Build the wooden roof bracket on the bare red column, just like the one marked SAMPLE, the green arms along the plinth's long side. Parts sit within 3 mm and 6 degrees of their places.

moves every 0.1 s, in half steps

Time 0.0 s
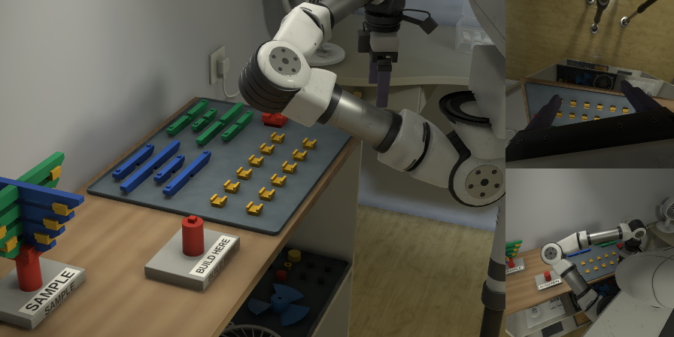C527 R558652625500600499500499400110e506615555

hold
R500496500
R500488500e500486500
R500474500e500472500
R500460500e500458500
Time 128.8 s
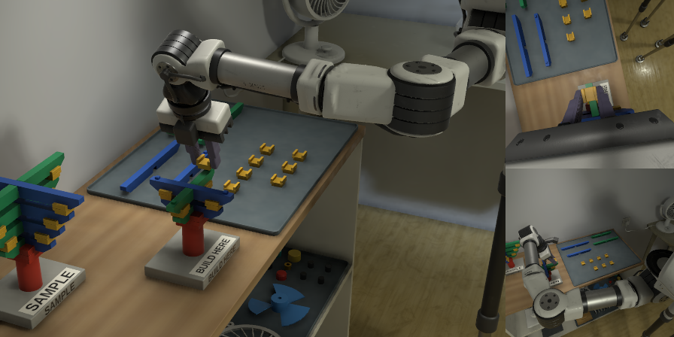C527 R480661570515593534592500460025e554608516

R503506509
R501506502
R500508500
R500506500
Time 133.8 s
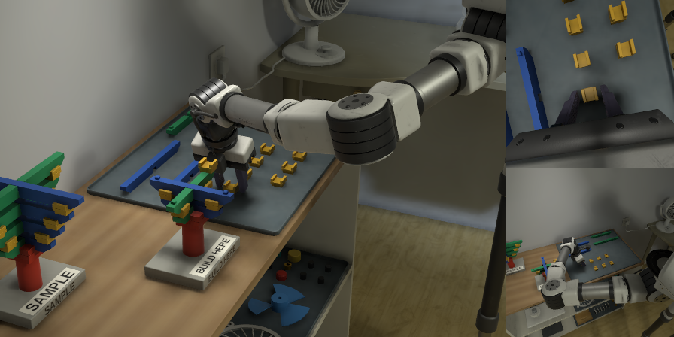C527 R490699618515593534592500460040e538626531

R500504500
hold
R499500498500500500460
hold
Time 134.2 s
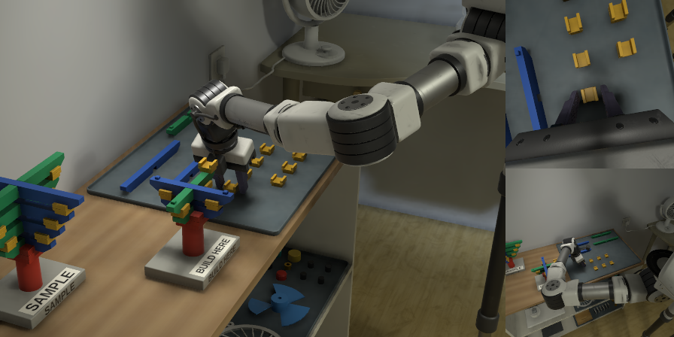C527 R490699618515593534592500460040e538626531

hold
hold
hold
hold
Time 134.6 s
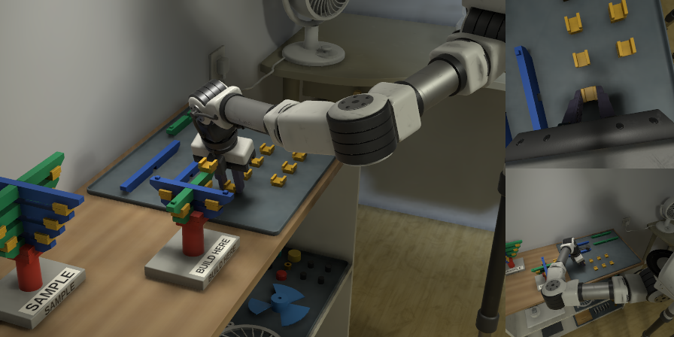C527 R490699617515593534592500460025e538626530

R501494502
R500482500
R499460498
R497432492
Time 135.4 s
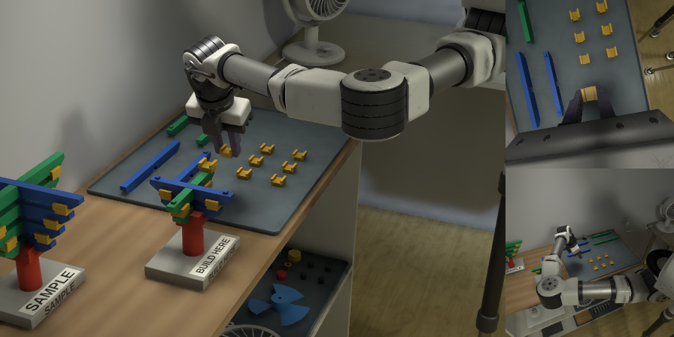C527 R488676612515593534592500460025e541614526

R476414422
R475424411
R472436404
R470448398
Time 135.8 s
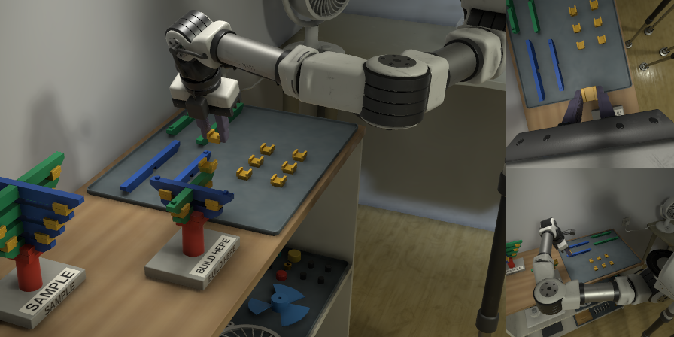C527 R482659592515593534592500460025e547607521

R468458392
R467466389
R467474389
R466482387
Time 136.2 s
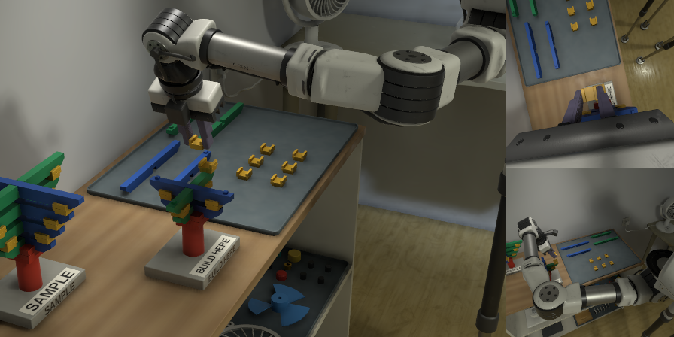C527 R476653573515593534592500460025e550605519

R465490387
R464498386
R466508391
R470516398
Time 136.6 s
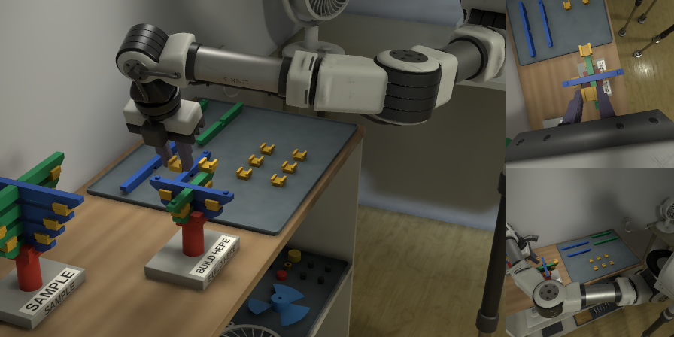C527 R469652550515593535592500460025e549605519

R476526415
R481534437
R487536460
R492530482
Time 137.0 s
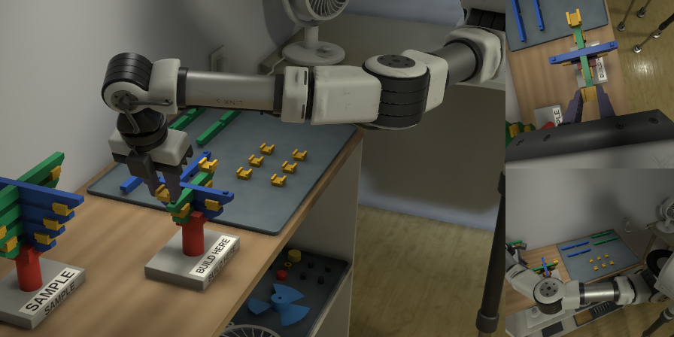C527 R465658536515593534592500460025e546608522

R496518495
hold
R500502500
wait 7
R506502511
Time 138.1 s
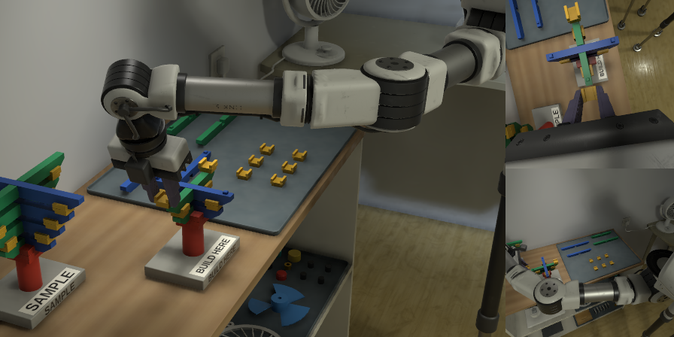C527 R465660536515593534592500460025e546609522

R509504522
R514504529
R513504527
R508504518
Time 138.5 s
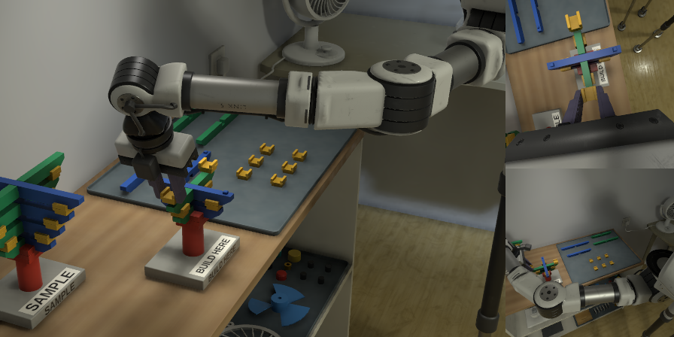C527 R467661540515593534592500460025e548609520

R503504509
R501504502
R500506500
R500506500
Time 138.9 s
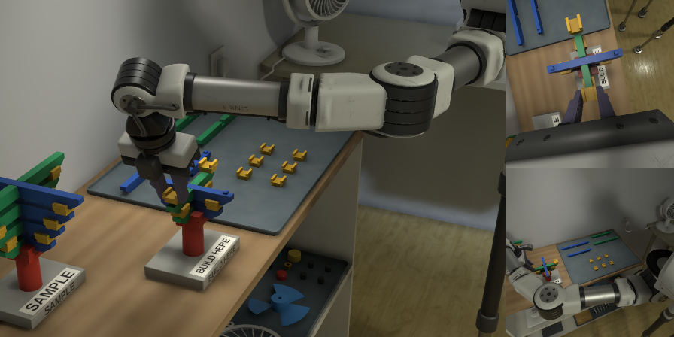C527 R468662542515593534592500460025e549610520

R500506500
R500504500
hold
hold
R500502500499500498515
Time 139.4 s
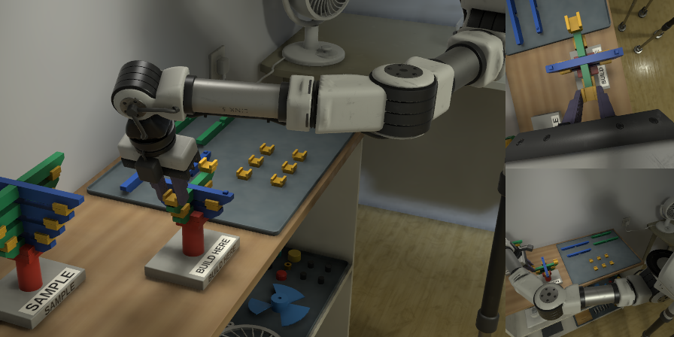C527 R468663542515593534592500460025e549610520

hold
hold
hold
R500496500
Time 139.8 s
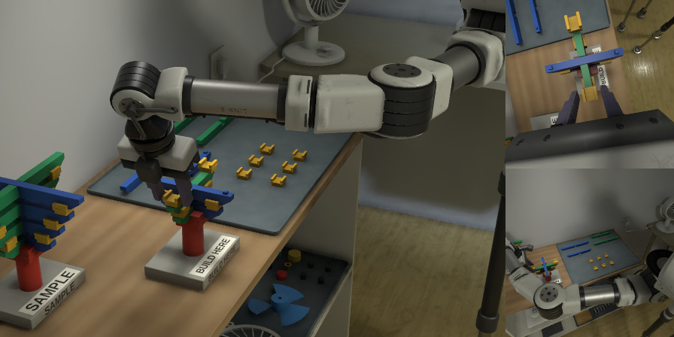C527 R468663542516593534592499460040e548610520

R500488500
R501476502
R505462515
R511452534
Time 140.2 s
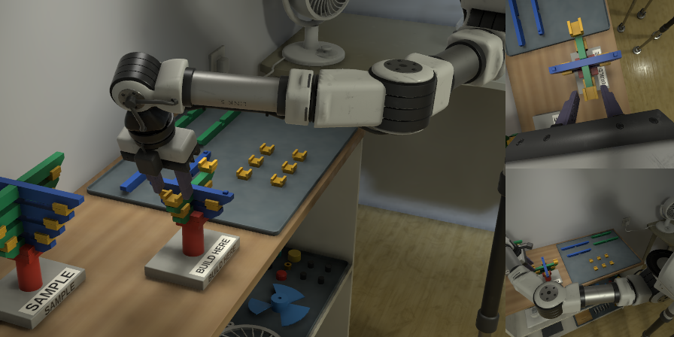C527 R468659543516593534592499460040e549608520

R522460566e514476491
R530476591e520480489
R537494606
R539504609
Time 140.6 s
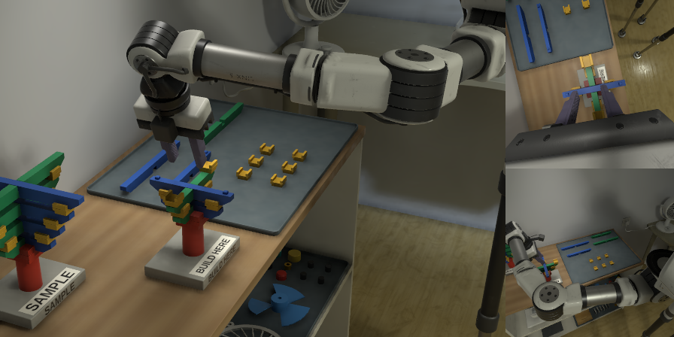C527 R473653559516593533592499460040e552604518

R537508610
R537514610
R537518610
R536522608
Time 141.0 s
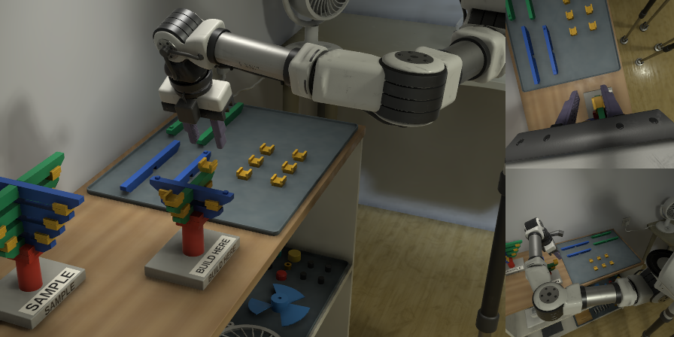C527 R481656581516593533592499460040e551605518

R536524608
R536526608
R536528608
R535530606
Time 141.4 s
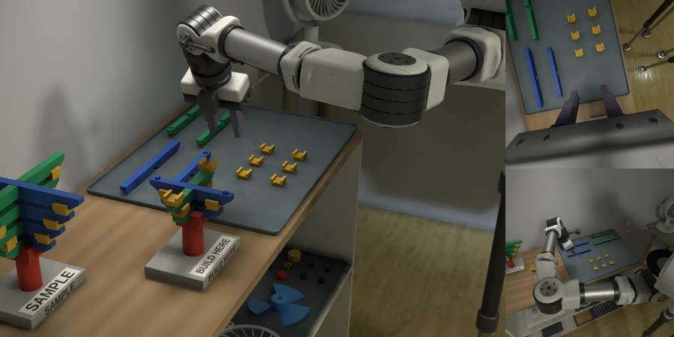C527 R488661602516593534592499460040e546607522

R535532604
R537534604503498501500
R537536604
R537540604
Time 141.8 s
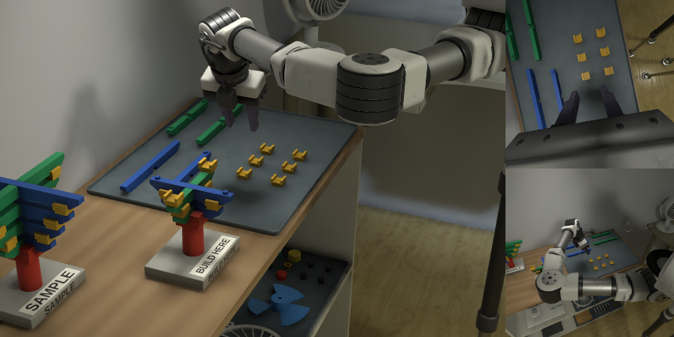C527 R495668623515593534592499461040e538609529

R535540604500500500500
R534544602
R533548599
R532552595
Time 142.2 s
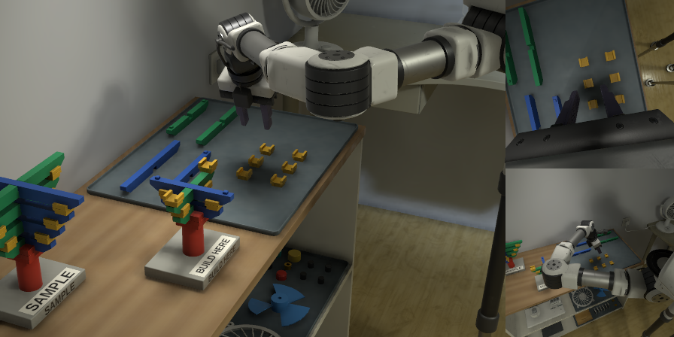C527 R502677643515593534592499461040e528613541

R529554587
R525554576
R518554555
R512548536
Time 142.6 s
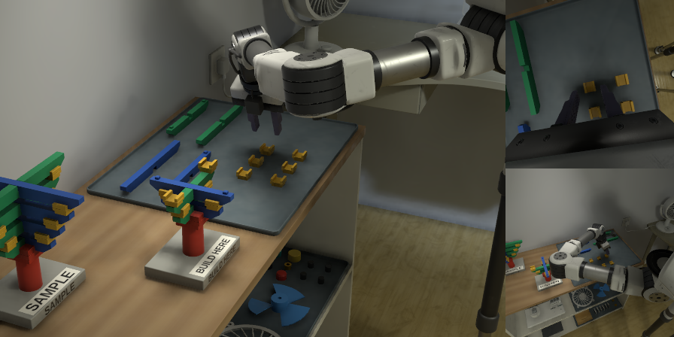C527 R507688658515593534592499461040e521618553

R506536517
R502524506
R500510500
hold
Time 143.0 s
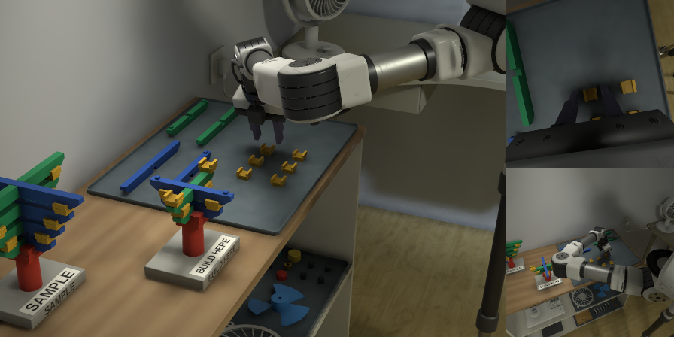C527 R508693661515593534592499461040e520621555

R500500500
hold
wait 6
R500508500500502500500
R497518499500504500500
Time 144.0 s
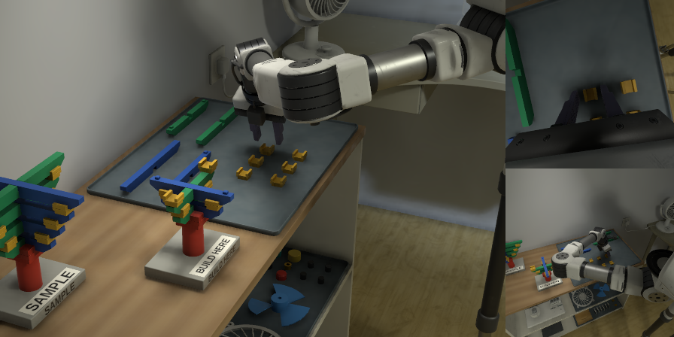C527 R508693661515593534592500461040e520621555

R497526499500504500500
R500526500
R500520500500502500500
R500512500
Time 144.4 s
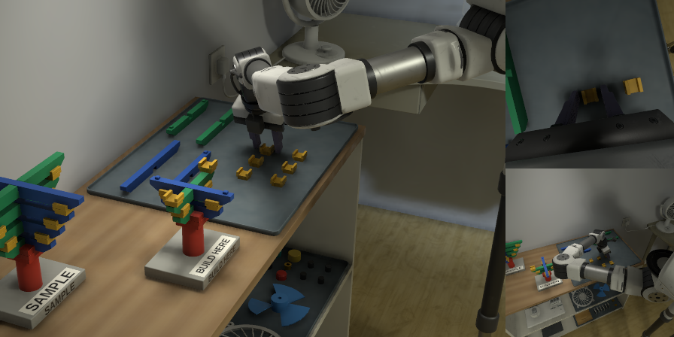C527 R508698661516593534591500458040e520623556

R500506500
R500504500
hold
R500500500500500500460
R500500500
hold
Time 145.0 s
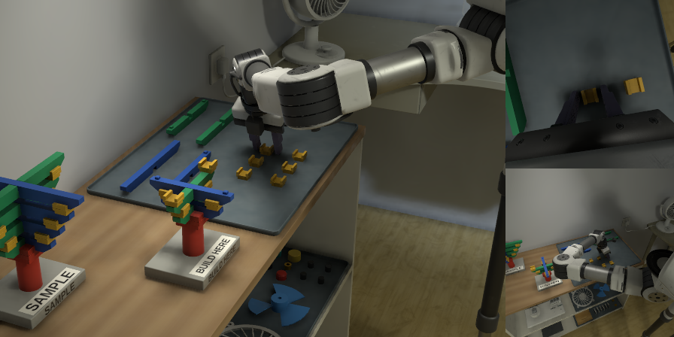C527 R508699661516593534591499458040e520624556

hold
hold
hold
R500498500
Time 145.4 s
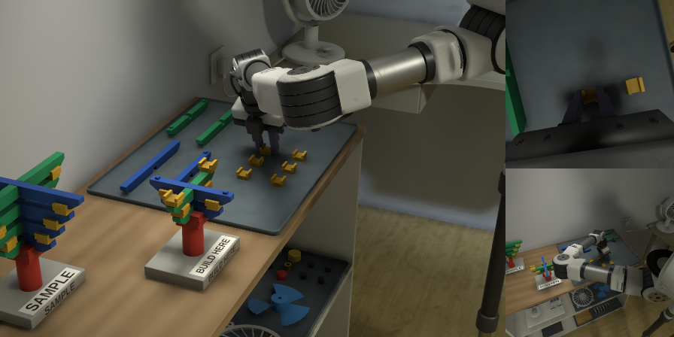C527 R508699661516593534591499458025e520624556

R500488500
R499474496500498500500
R497452480500490500500
R495436460500480500500
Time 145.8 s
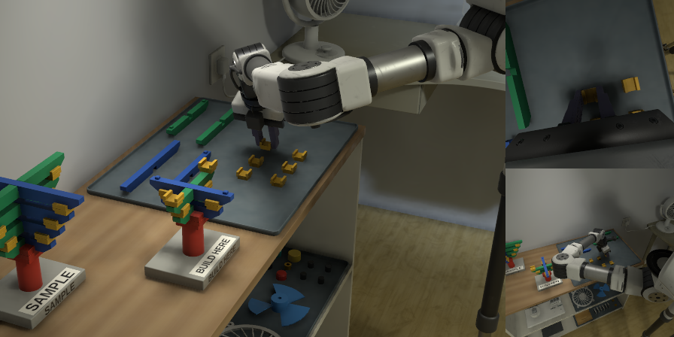C527 R508694659515593534592500461025e521621554

R491432435500470500500
R488438420500464500500
R487448410499460498500
R488454407499458498500
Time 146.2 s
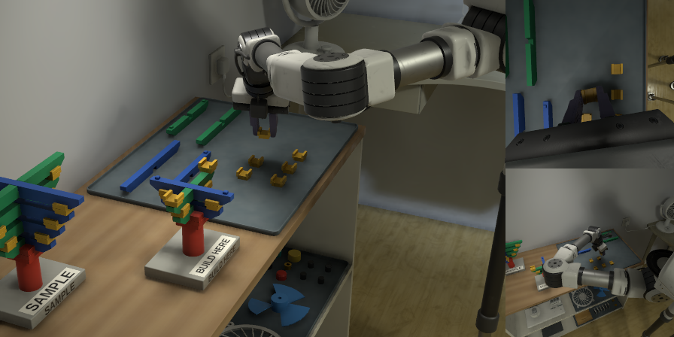C527 R506682645506593537599500483025e529612539

R487458403500458500500
R486460401500460500500
R487462399500460500500
R487466399500458500500
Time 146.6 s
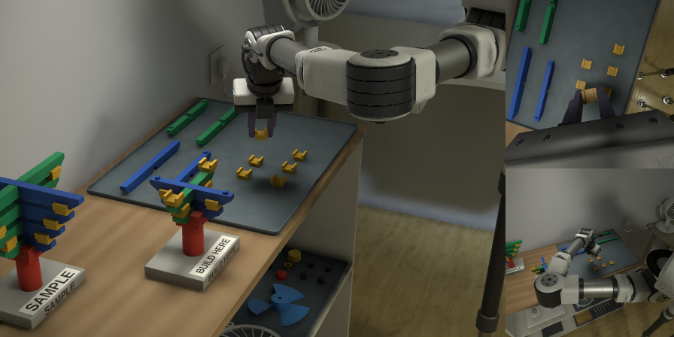C527 R503674625496593537599499512025e544606523

R485468398500458500500
R485468398500460500500
R487470397499460498500
R489472396500458500500
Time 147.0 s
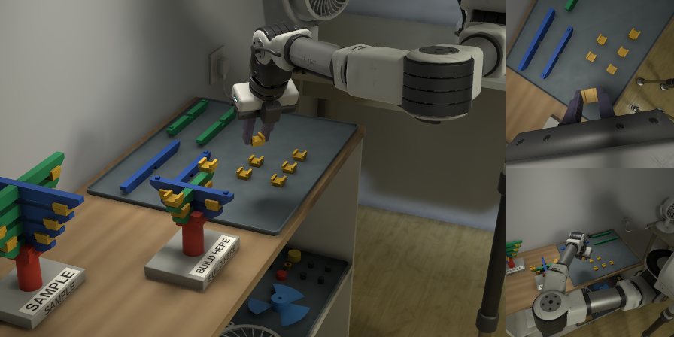C527 R500667605486593535592500539025e562600512

R488474394500458500500
R485476393498458501500
R485476393497458499500
R487478392500458500500
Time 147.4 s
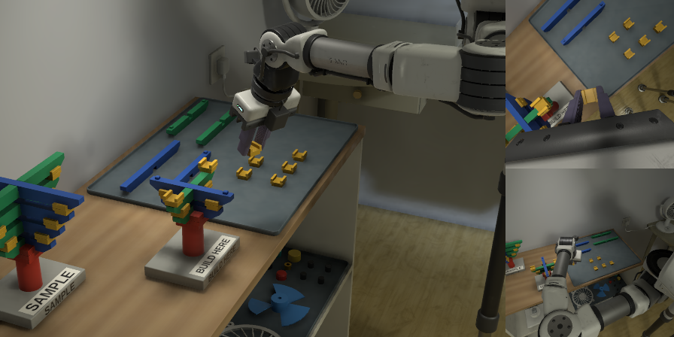C527 R498662584476593529576500564025e578596507

R487480392500460500500
R487482392500460500500
R488486394500460500500
R489492398500462500500
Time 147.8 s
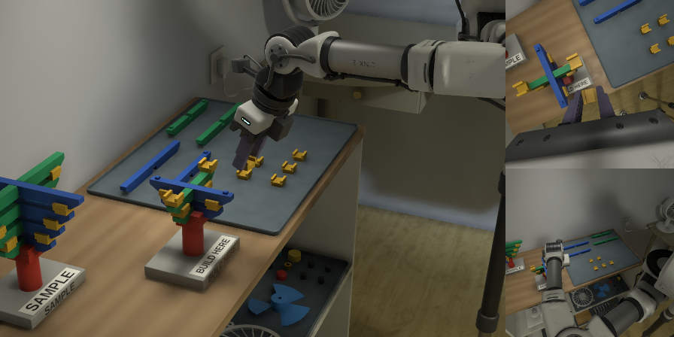C527 R495658563469593521556499583025e591594505

R492498412498468501500
R492504431498476501500
R495512460
R497514480500494500500
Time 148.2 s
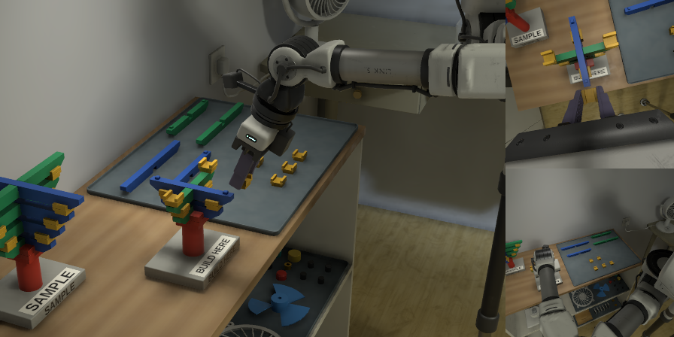C527 R494659549466593515541500591025e596593504

R500510494
R500504500
hold
hold
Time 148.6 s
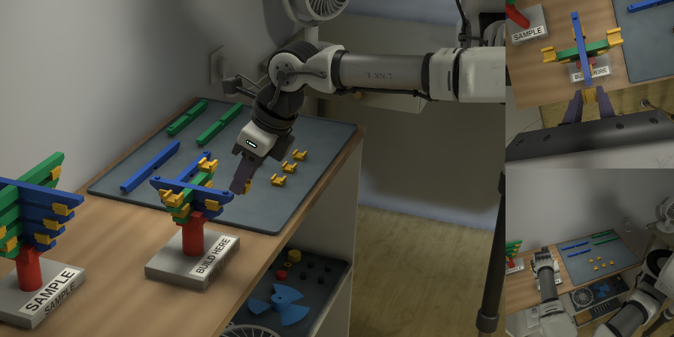C527 R494660548466593515540500592025e596594504

R500500500
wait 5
R487502506
R474504511
R467506515
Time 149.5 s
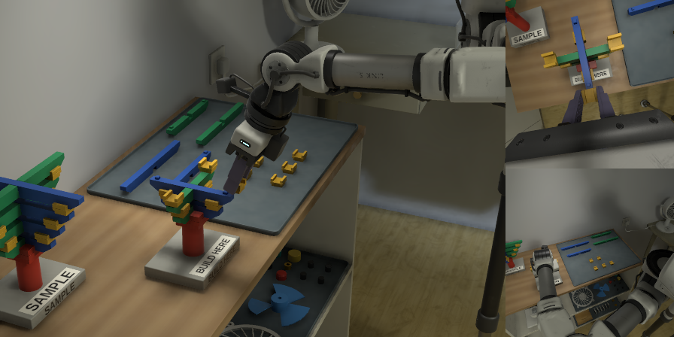C527 R492661549466593515540500592025e593594504

R470504512
R482504508
R491504503
R498506501
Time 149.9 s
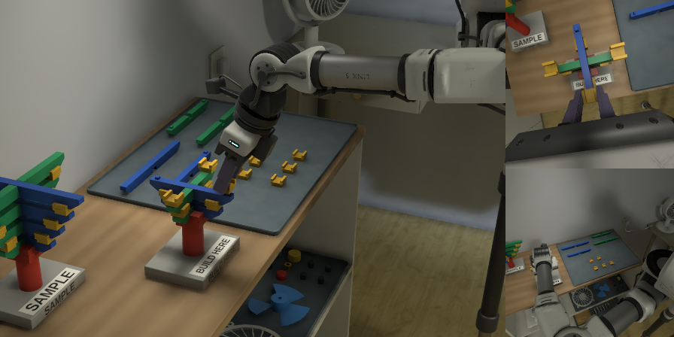C527 R487662550466593515540500592025e589595505

R500506500
R500506500
R500506500
hold
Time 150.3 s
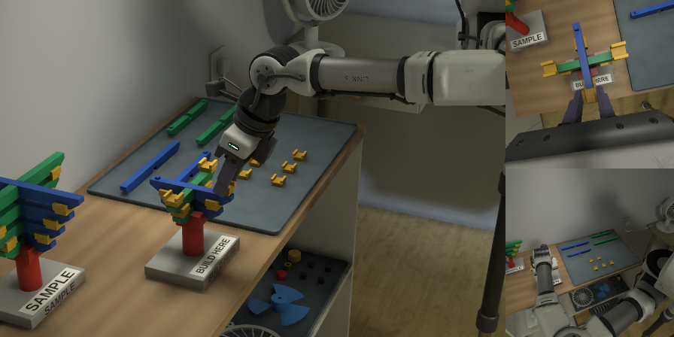C527 R487663550466593515540500592025e588595505

R500504500
hold
hold
hold
R500500500500500500515
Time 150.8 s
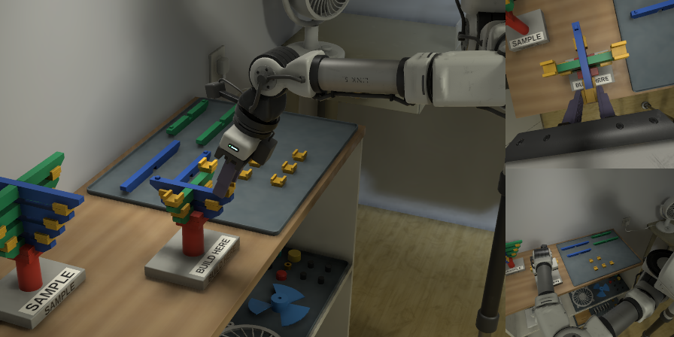C527 R487663550466593515540500592025e588595505

hold
hold
hold
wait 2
R500492500
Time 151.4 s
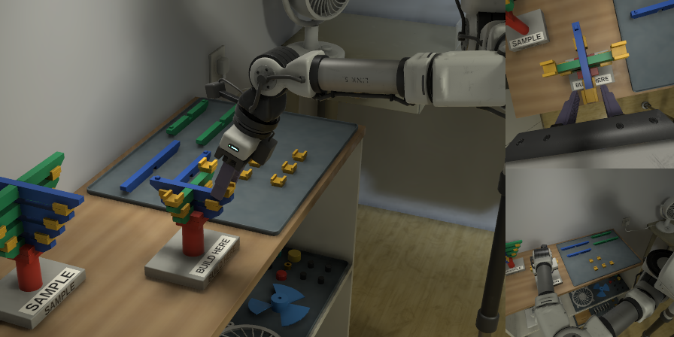C527 R487663550466593515540500592040e588595505

R500480500
R504462507500504500500
R509444522500510500500
R516440549500520500500
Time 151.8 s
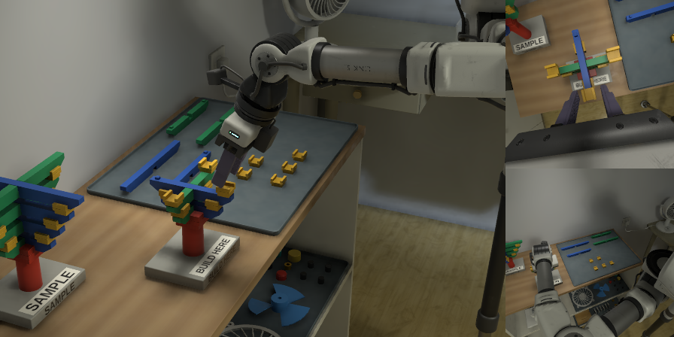C527 R488657552466593516542500591040e589592505

R526456578500532500500
R533478599500540500500
R537496606499542498500
R538508608499542498500
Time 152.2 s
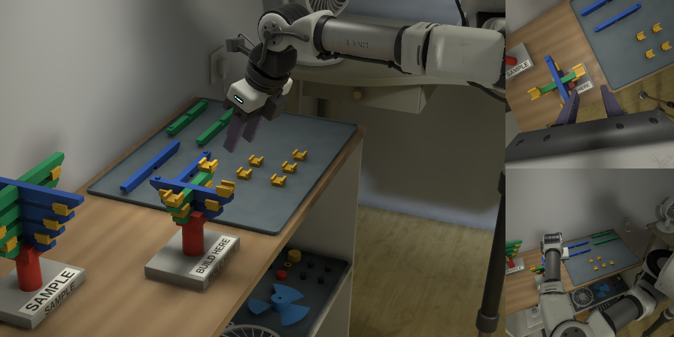C527 R494651570471593523563500578040e586590506

R536516608500542500500
R535522606502542499500
R537528604502542499500
R538532601502542499500
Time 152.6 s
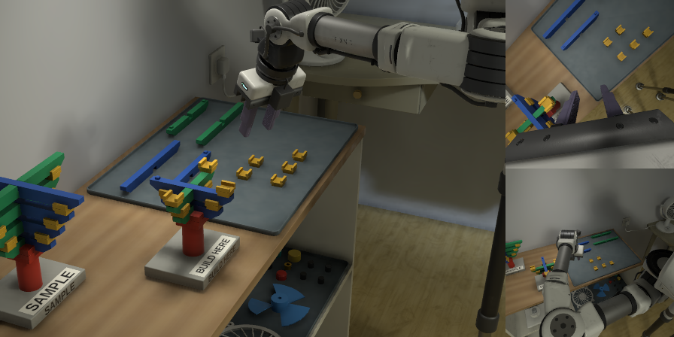C527 R501655591479593531583500556040e576593508

R538534601500542500500
R536534602500540500500
R535538600500540500500
R537542597502542499500
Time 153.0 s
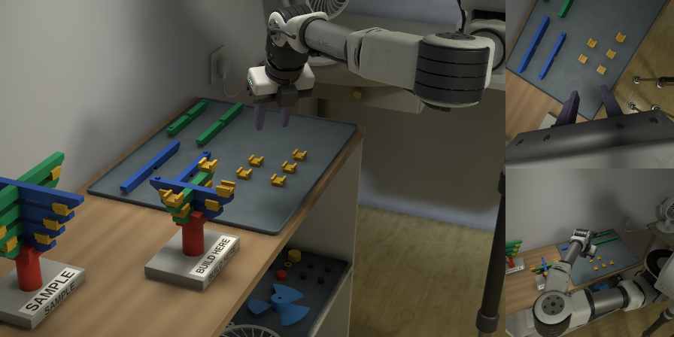C527 R509662611489593535595500531040e561597513

R537544597502542499500e416538545
R536546595500542500500
R535548594500542500500
R535554592500542500500
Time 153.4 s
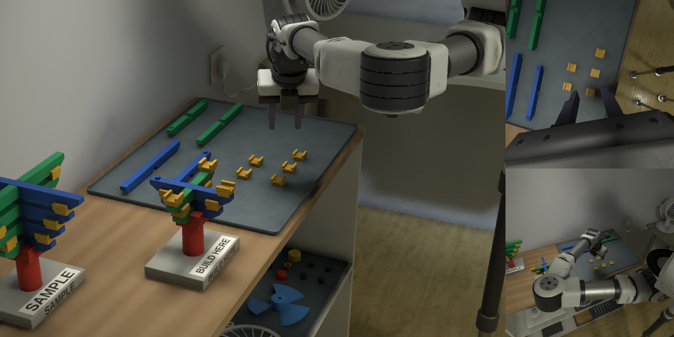C527 R515670627499593537600499506040e544603523

R534556590500540500500
R532560584500540500500
R530562577500538500500
R525562561500534500500
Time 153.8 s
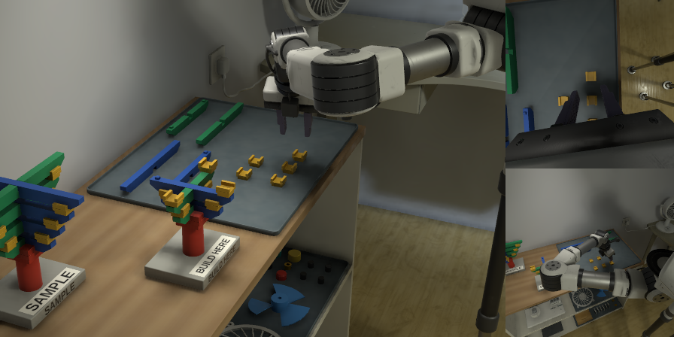C527 R522683646510593536597499474040e530611538

R518558542500526500500
R510548524502516499500
R504534511502508499500
R501520504
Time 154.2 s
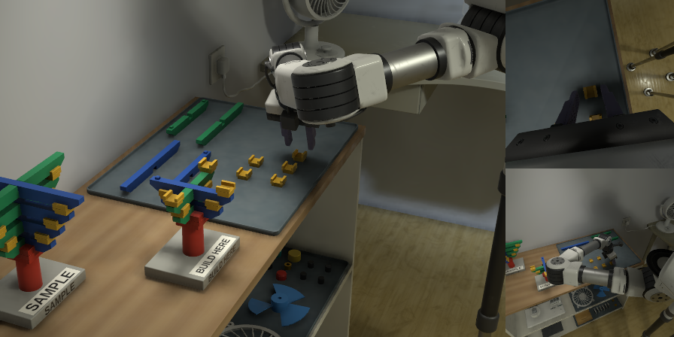C527 R525693653516593534592499461040e525617545

hold
hold
hold
hold
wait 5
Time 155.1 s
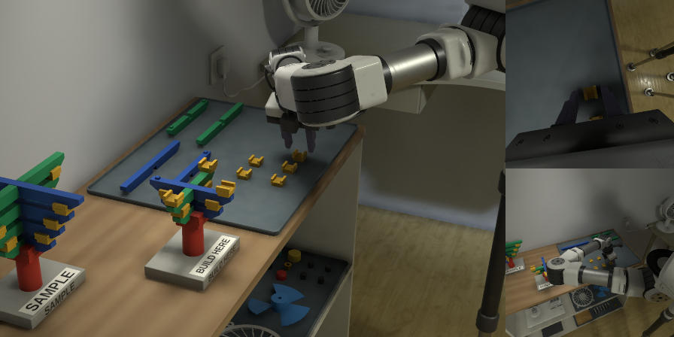C527 R525694653516593535592499461040e525618545

R500508500
R498516501
R498522501
R500520500
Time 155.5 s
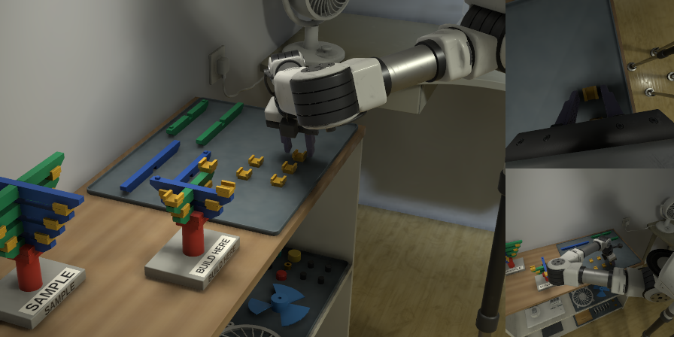C527 R525697653516593534592499461040e525619546

R500516500
R500512500
hold
R500504500
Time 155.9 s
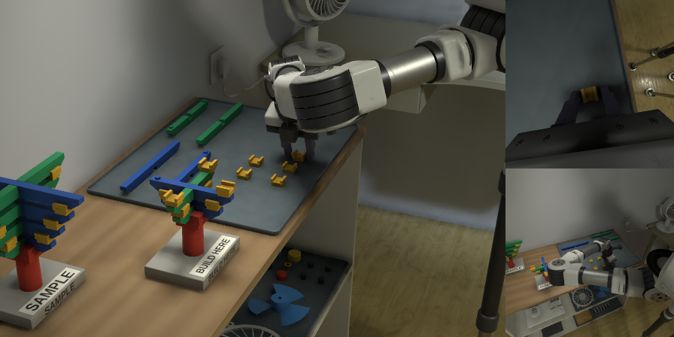C527 R525699653516593534592499461040e525621546

hold
R500500500500502500460
R500500500
hold
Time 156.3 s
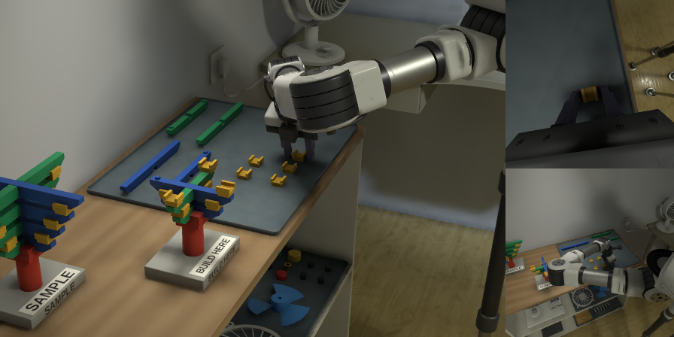C527 R525699653516593534592499460040e525621546

hold
hold
hold
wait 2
R500494500
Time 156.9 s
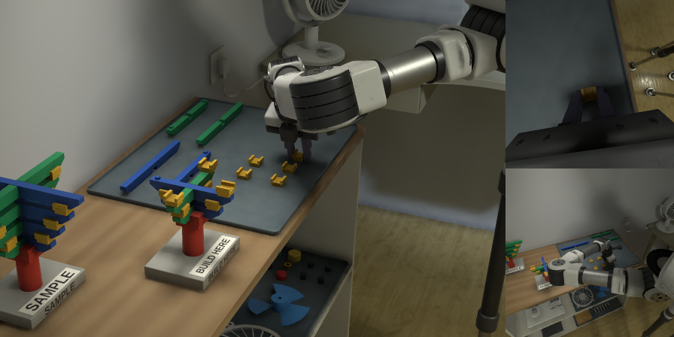C527 R525699653516593534592499460025e525621546

R500482500
R495462491500494500500
R486442477500486500500
R472430459500476500500
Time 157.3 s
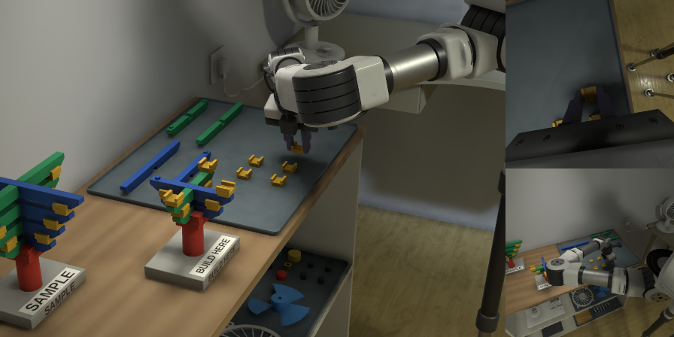C527 R524692651514593535593499464025e526617543

R461430441500468500500
R454436431500460500500
R449442424500458500500
R446446421500460500500
